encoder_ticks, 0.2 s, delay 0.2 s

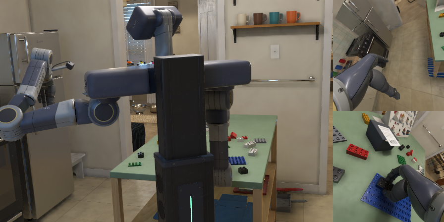R joints 36 2 -12 118 3 -82 -3, 415 -334 831, 1 0 -100, 94 -35 1, 25, tips 15 27 124, 23 68 125, 6 67 125, -10 43 56, -22 42 51. L joints 84 89 -48 105 87 -96 19, 412 378 1136, 0 0 -100, -100 0 0, 96, tips 15 12 123, 21 -106 124, 4 -106 125, -13 -107 122, -28 -104 102. Torso joints 550. Base. Camera -1245 380 1426, 94 -28 -20, -29 -96 -5
2463,2075,1906,3386,2082,1111,2014,25,15,27,124,23,68,125,6,67,125,-10,43,56,-22,42,51,2999,3062,1502,3243,3039,953,2268,96,15,12,123,21,-106,124,4,-106,125,-13,-107,122,-28,-104,102,550,0,0,2048

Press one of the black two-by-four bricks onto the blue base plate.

2466,2055,1910,3358,2086,1154,1998,10,20,65,107,21,48,119,5,49,117,-10,43,56,-21,41,51,2994,3066,1500,3241,3037,953,2272,96,15,12,123,21,-106,124,4,-106,125,-13,-107,122,-28,-104,102,549,0,0,2048
